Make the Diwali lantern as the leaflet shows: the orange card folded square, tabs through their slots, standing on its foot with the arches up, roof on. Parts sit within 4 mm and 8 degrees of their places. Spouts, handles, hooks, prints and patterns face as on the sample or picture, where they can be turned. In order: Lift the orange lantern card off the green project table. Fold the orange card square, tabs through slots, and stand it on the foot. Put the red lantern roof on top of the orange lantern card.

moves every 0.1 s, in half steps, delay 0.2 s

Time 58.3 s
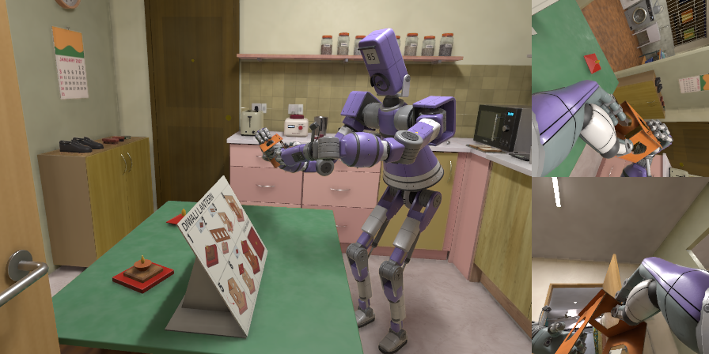C515 R504553606514500401452413493000t515538624i521549625m505550625r487547622e573596677 L520556570485495599586449510033t515477624i521429625m504429625r488429622e620549545

L500500500 B503490505
B503488506
B503487506
B503486507
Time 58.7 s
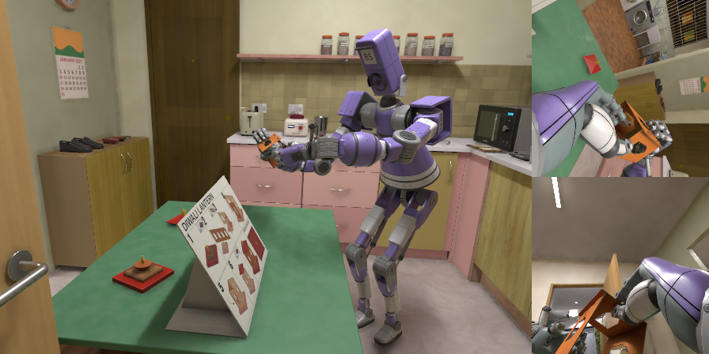C515 R502553607515500401452413492000t515539624i521549625m505550625r487547622e571596678 L518556571484495599585449511033t515477624i521429625m504429625r488429622e620549546

B503485507
B504484508
Rt502526488r502495497 B504483508
B504482509
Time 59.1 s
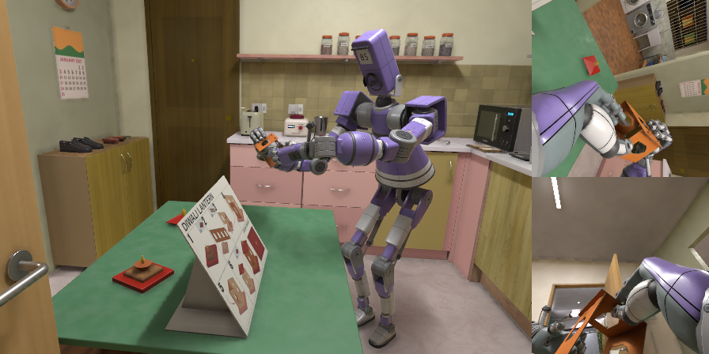C515 R499553608517500401452413491000t515538624i521549625m505550625r487547622e566596680 L515556572482495598585449513033t515477624i521429625m504429625r488429622e618549550

B504480510
Rr501496498 B505479510
B505479510
B506478511
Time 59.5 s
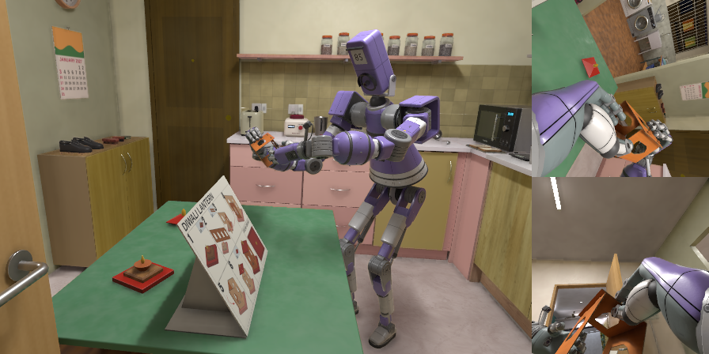C515 R494553610520500402452413490000t515539624i521550625m505550625r488547621e560596684 L512556574479495598585449515033t515477624i521429625m504429625r488429622e615549554

B506477512
B506475513
L498500501 B506474513
B506473513
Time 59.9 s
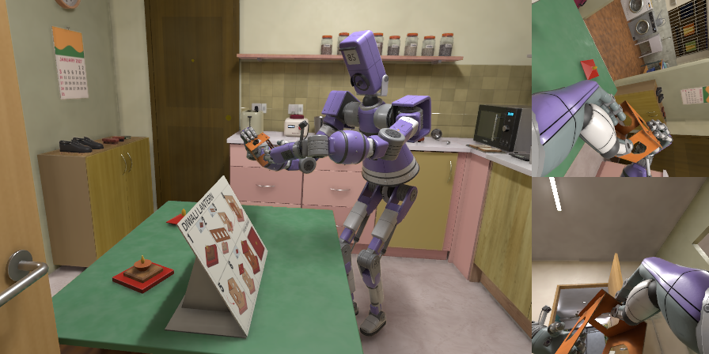C515 R489553611523500403452413488000t515539624i521550625m505550625r488547622e553596687 L508556576476495597584449518033t515477624i521429625m504429625r488429622e611549559

B506472513
B506472514
B507471515
B508470515
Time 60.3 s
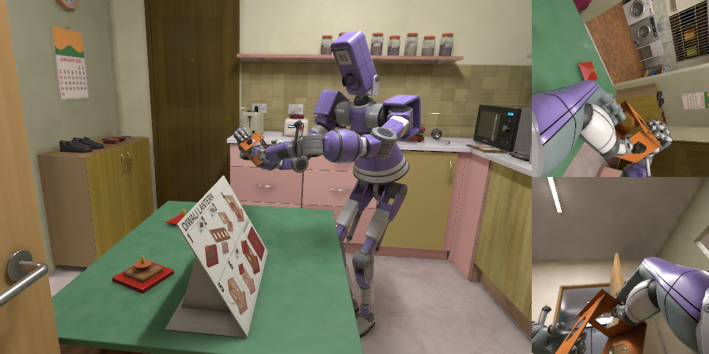C515 R482553612527500404453413487000t515539624i521550625m505550625r488547622e543596691 L502556578472495596583449521033t515477624i521429625m504429625r488429622e606549565

B508468515
B507468515
B507468516
B508467517
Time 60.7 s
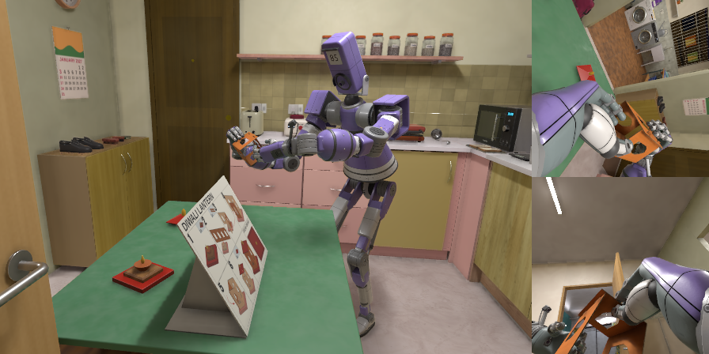C515 R474553614531500405453413484000t515539624i521550625m505550625r488547622e532596695 L496556580468495595582449525033t515477624i521429625m504429625r488429622e601549572

B509465517
B509464517
B508465517
B509463519
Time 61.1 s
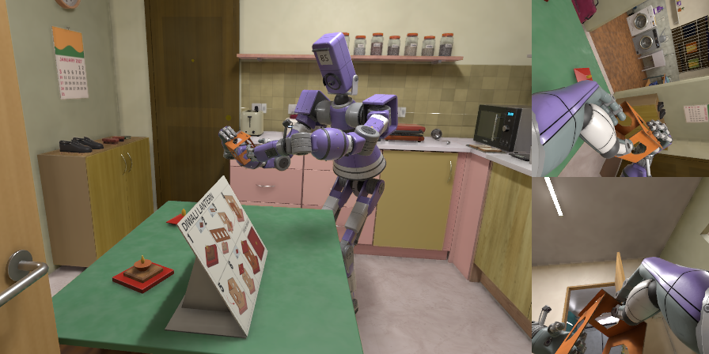C515 R466553615535500406454413482000t515539624i521550625m505550625r488547622e520596698 L490556583464495593581449529033t515477624i521429625m504429625r488429622e595549579

B509463519
B509462519
Rt503526488r500497498 B509462519
B509461519
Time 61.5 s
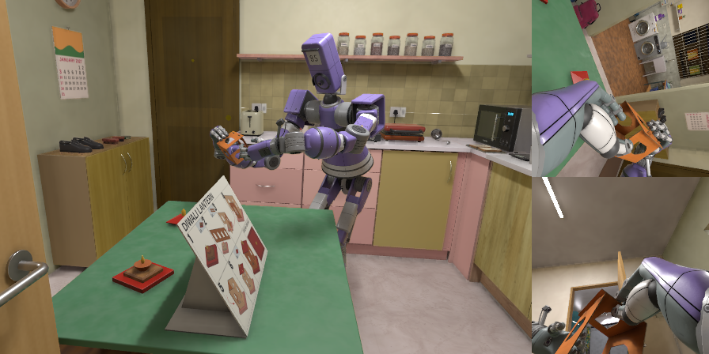C515 R457553616540500409455413480000t515539624i521550625m505550625r488547622e507596702 L483556584459495591579449533033t515477624i521429625m504429625r488429622e588549587

B510460520
B510460519
B510460520
B510458521
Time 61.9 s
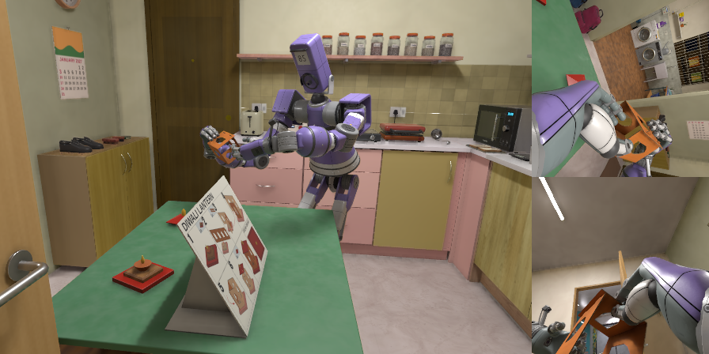C515 R448553616545500411456413477000t515539624i521550625m505550625r487548621e492596705 L474556587454495589577449538033t515477624i521429625m504429625r488429622e579549594

B510458521
B510458521
B510459520
B510458520
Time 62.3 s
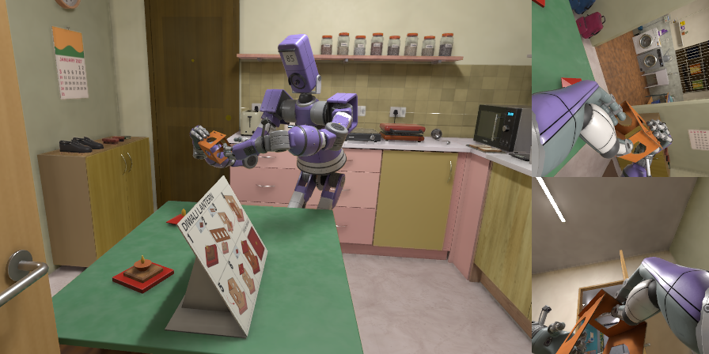C515 R436553616551500414458413475000t515539624i521550625m505550625r487548621e473596707 L465556588448495585575449543033t515477624i521429625m504429625r488429622e568549604

B510458521
B511457521
B511456522
B510457521
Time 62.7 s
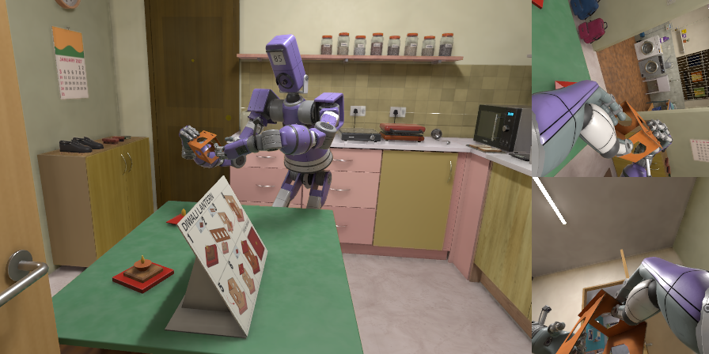C515 R427553615556500417460413472000t515539624i521550625m505550625r487548621e461596708 L457556589444495582572449547033t515477624i521429625m504429625r488429622e560549609

B510457521
B511456521
B511456522
B511456522
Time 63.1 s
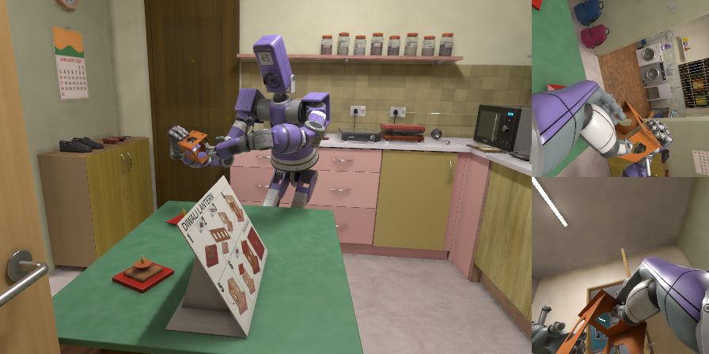C515 R416553614561500420461413470000t515539624i521550625m505550625r487548621e444596709 L448556589439495579570449551033t515477624i521429625m504429625r488429622e550549616

B511457522
B511457521
B511456522
B510456521
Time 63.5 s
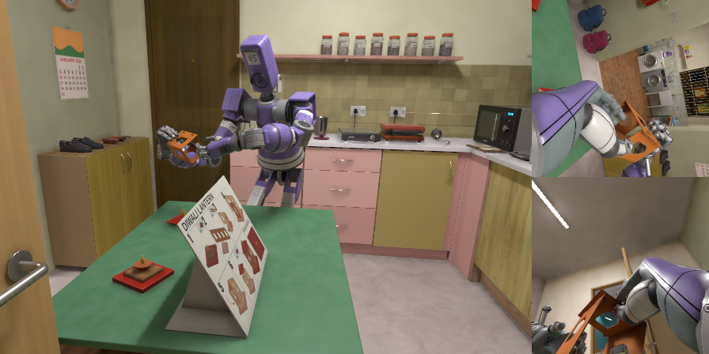C515 R405553611566500425464413467000t515539624i521550625m505550625r487548621e424596708 L438556589433495574566449556033t515477624i521429625m504429625r488429622e536549623

B510456522
B510457521
Rm500498499r502495498 B510458521
B511458521
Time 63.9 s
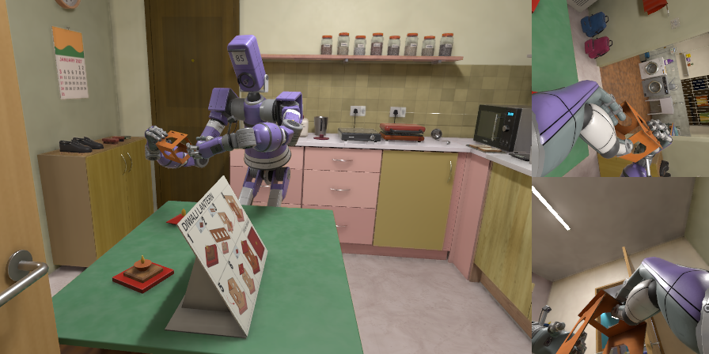C515 R395553608570500429465413465000t515539624i521550625m505550625r487548621e411596706 L429556588429495571563449559033t515477624i521429625m504429625r488429622e527549627

B511457522
Rr500497498 B511457521
B510458521
B510459520
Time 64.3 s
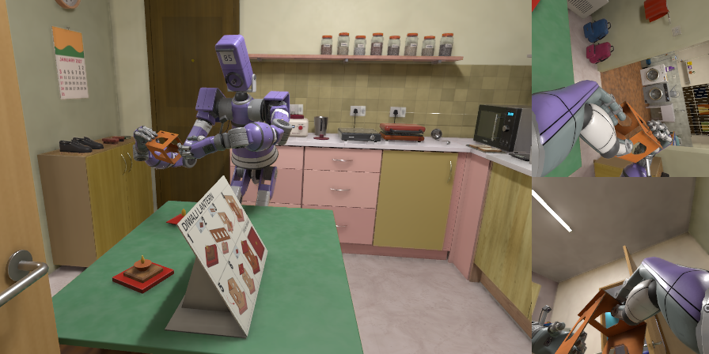C515 R385553605574500433468413463000t516539624i521550625m504550625r488547622e395596704 L421556587425495566559449563033t515477624i521429625m504429625r488429622e516549632

B510459520
B510459520
B509460520
B509461519
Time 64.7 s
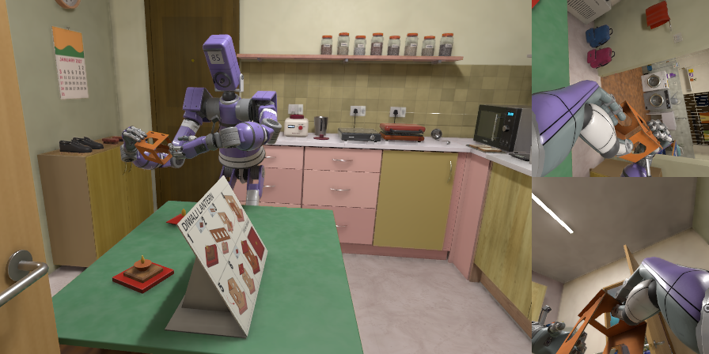C515 R376553601578500438470413461000t516539624i521550625m504550625r487548621e380596700 L412556585421495562555449566033t515477624i521429625m504429625r488429622e505549635

B509461519
B510461519
B509462519
B509462519
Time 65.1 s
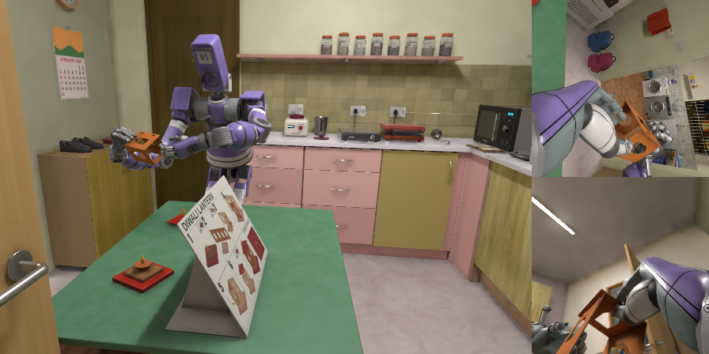C515 R367553597582500442472413460000t516539624i521550625m504550625r487548621e365596696 L405556583418495557551449569033t515477624i521429625m504429625r488429622e494549638

B509463518
B509464518
B508465517
B508465517
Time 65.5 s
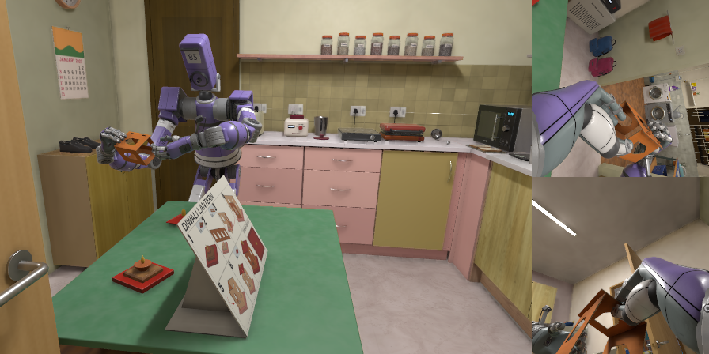C515 R359553592585500447474413458000t516539624i521550625m504550625r487548621e352596691 L397556580415495553547449572033t515477624i521429625m504429625r488429622e483549641

B508466517
B508467517
B508468516
B508469515
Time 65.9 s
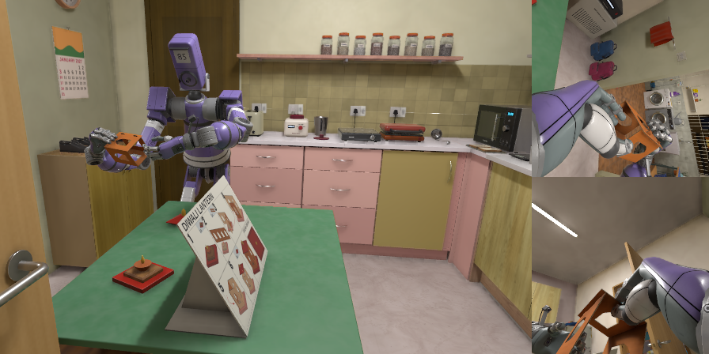C515 R351553588587500451476413457000t516539624i521550625m504550625r487548621e339596686 L390556578413495548544449574033t515477624i521429625m504429625r488429622e473549642

B507470515
B507470515
B507471514
B507472514
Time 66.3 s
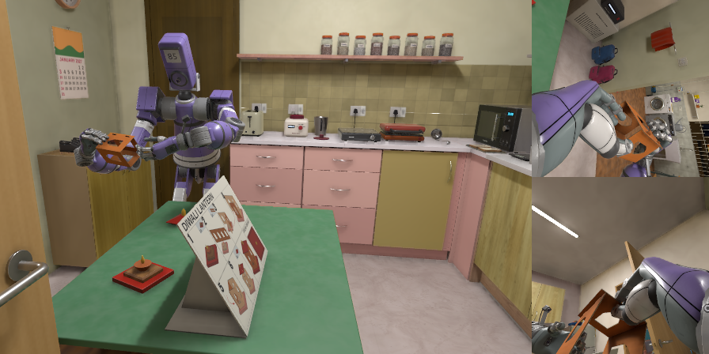C515 R344553583589500455478413456000t516539624i521550625m504550625r487548621e326596680 L383556575410495544540449576033t515477624i521429625m504429625r488429622e462549643

B506473513
B506474513
B506475512
B506476512
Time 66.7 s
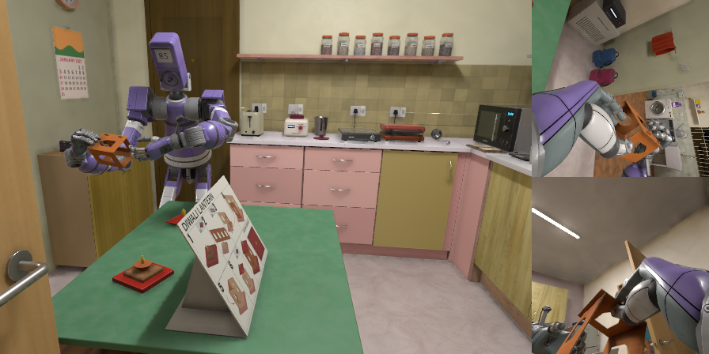C515 R340553579591500458480413455000t516539624i521550625m504550625r487548621e319596676 L379556572409495541537449578033t515477624i521429625m504429625r488429622e456549644

B505477511
B505478511
B505479510
B505480510
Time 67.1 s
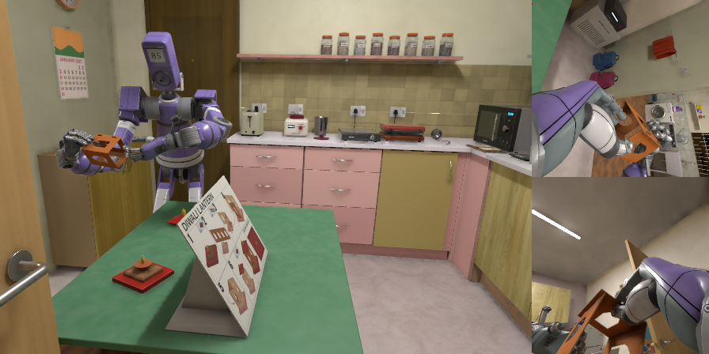C515 R335553575592500461481413455000t516539624i521550625m504550625r487548621e311596671 L374556570408495538535449579033t515477624i521429625m504429625r488429622e449549644

B504482509
B504483509
B504483508
B503485507
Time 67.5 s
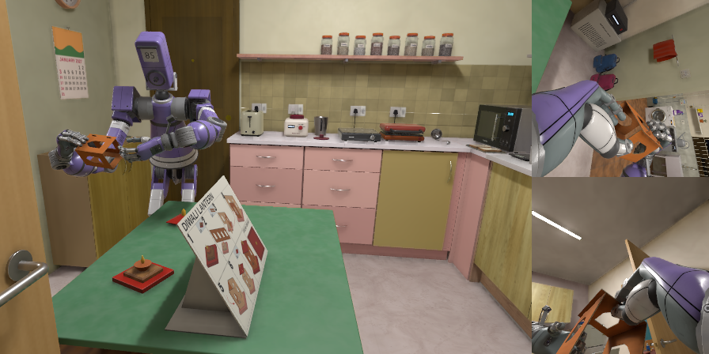C515 R331553572593500464483413454000t516539624i521550625m504550625r487548621e303596667 L371556568406495535532449580033t515477624i521429625m504429625r488429622e442549644

B503486507
B503487507
B503488506
B502489505
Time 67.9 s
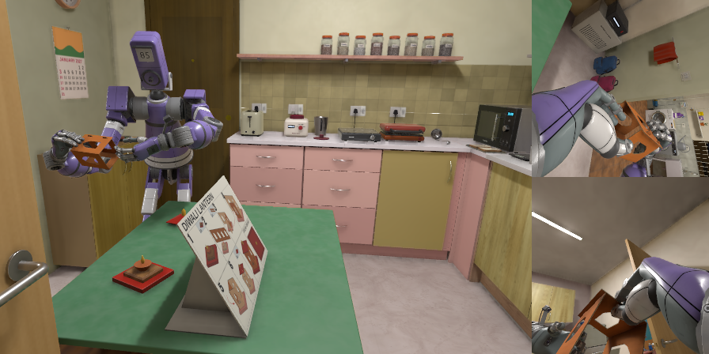C515 R329553570594500466484413454000t516539624i521550625m504550625r487548621e300596664 L368556566406495533531449580033t515477624i521429625m504429625r488429622e439549644

B502491504
B502492504
B502493504
B501494503
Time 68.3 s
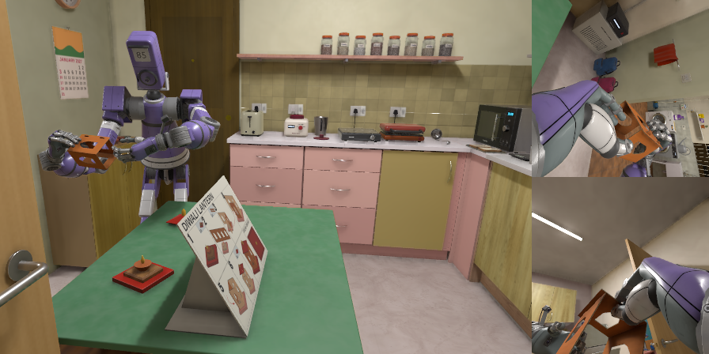C515 R327553568595500467484413454000t516539624i521550625m504550625r487548621e296596662 L366556565405495532530449581033t515477624i521429625m504429625r488429622e435549644

B501495502
hold
B501498501
R502500499
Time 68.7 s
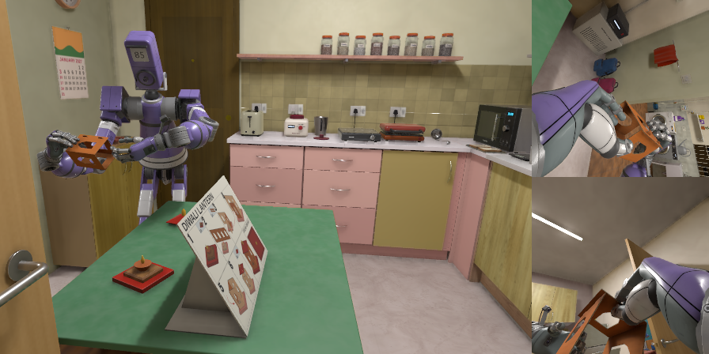C515 R326553567595500468485413453000t516539624i521550625m504550625r487548621e294596661 L365556565405495531529449581033t515477624i521429625m504429625r488429622e434549643

B501498502
B501497503
B502495505
B504492507
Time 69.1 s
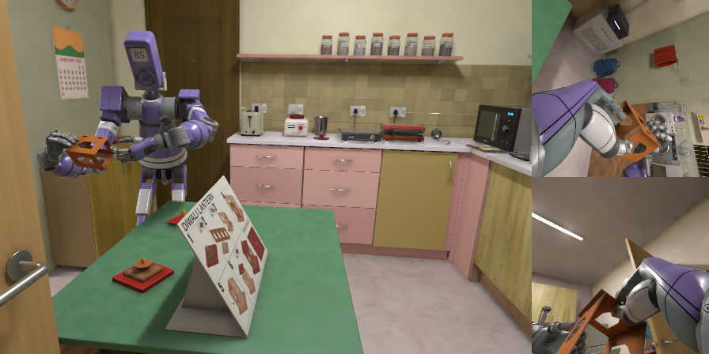C515 R326553566595500468485413453000t516539624i521550625m504550625r487548621e294596660 L366556564405495531529449581033t515477624i521429625m504429625r488429622e433549643

B506490510
B507488513
B508485515
B509483517
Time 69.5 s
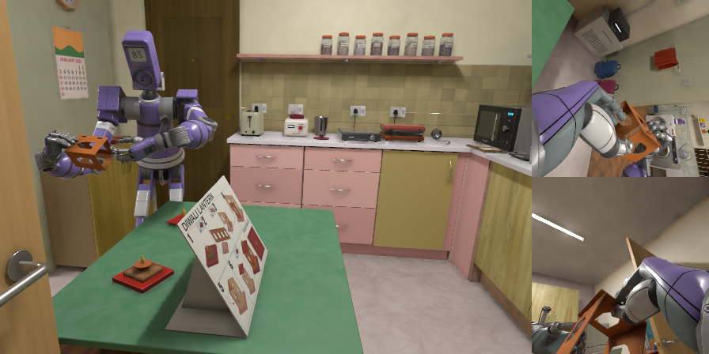C515 R326553564596500471486413453000t516539624i521550625m504550625r487548621e292596657 L366556562404495528527449582033t515477624i521429625m504429625r488429622e432549643

B510481518
B511479520
B512477523
B514475525
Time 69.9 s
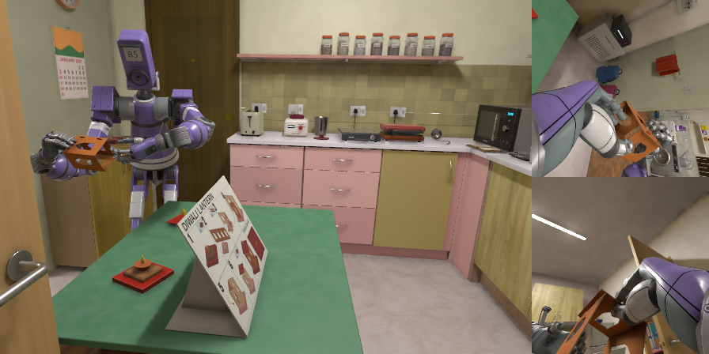C515 R328553558597500475488413452000t516539624i521550625m504550625r487548621e289596650 L368556559403495524523449583033t515477624i521429625m504429625r488429622e430549643

B515474527
B516472528
B517470530
B518469531
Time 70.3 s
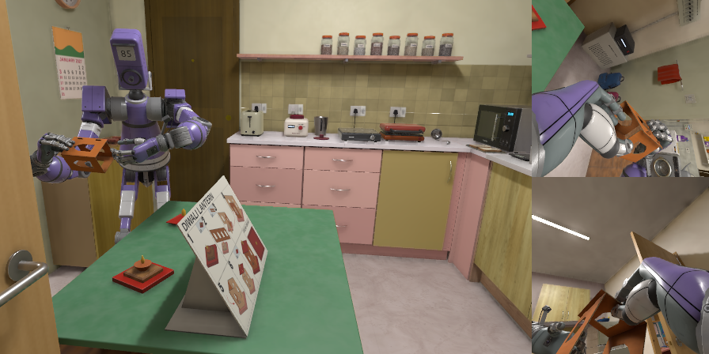C515 R330553550598500483492413452000t516539624i521550625m504550625r487548621e286596639 L370556553401495516517449585033t515477624i521429625m504429625r488429622e426549642

B518467533
B519466534
Rt502525489m500497499 B520465536
B521463538
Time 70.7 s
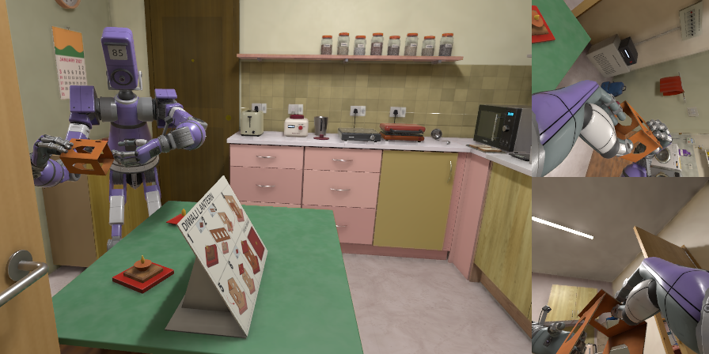C515 R335553538600500493497413451000t516539624i521550625m504550625r487548621e281596621 L374556546400495506508449586033t515477624i521429625m504429625r488429622e420549639

B521462538
B522460539
B523461539
B523461540
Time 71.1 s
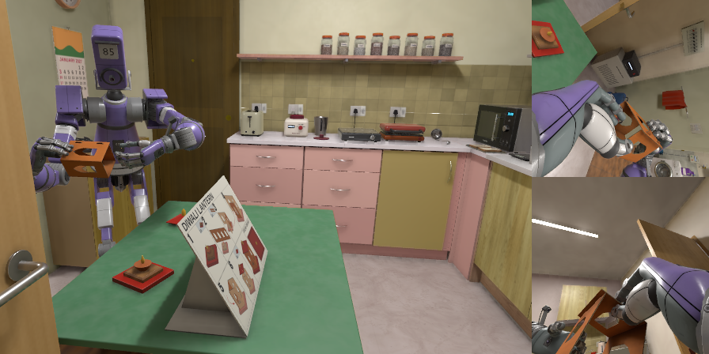C515 R341553528600500503502413451000t516539624i521549625m504549625r487548621e279596608 L379556540400495497499449586033t515477624i521429625m504429625r488429622e416549637

B523459542
B523458542
B524458542
B525458543
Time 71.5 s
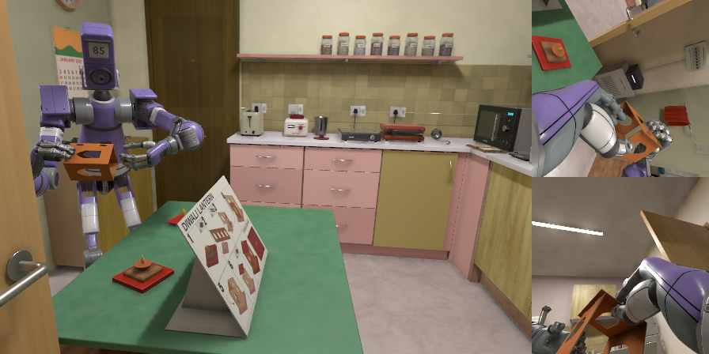C515 R349553517599500514507413451000t516539624i521549625m504549625r487548621e278596588 L385556532401495485489449585033t515477624i521429625m504429625r488429622e411549634

B524458542
B523459541
B524458542
B524459542
